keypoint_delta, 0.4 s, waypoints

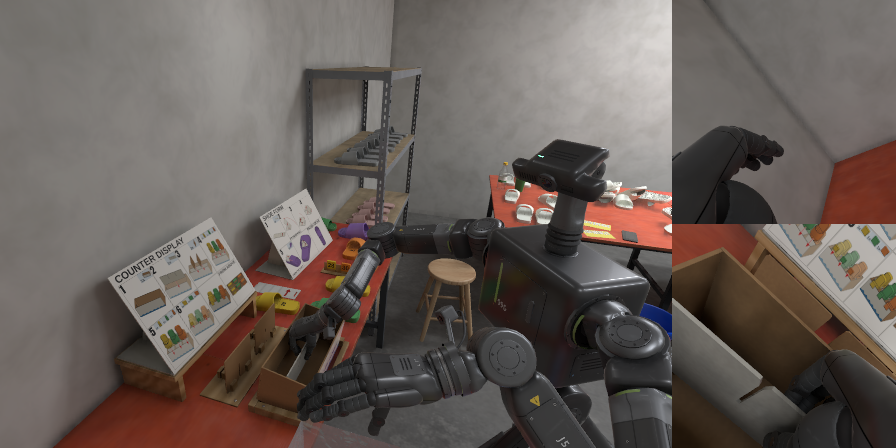R -87 790 868, -7 100 2, -98 -7 18, 0, tips 15 33 126, 21 47 120, 5 48 120, -10 41 65, -22 39 60. L 15 441 374, -57 82 -5, 82 57 7, 96, tips 15 12 123, 21 -106 124, 4 -106 125, -13 -107 122, -28 -104 102. Base. Camera 867, 1 40 92, 100 -2 0

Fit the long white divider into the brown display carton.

R503500499500500500500500500t499505499i500496498m500500500r500500499l500500500 L500500500500500500500500500 B500500500
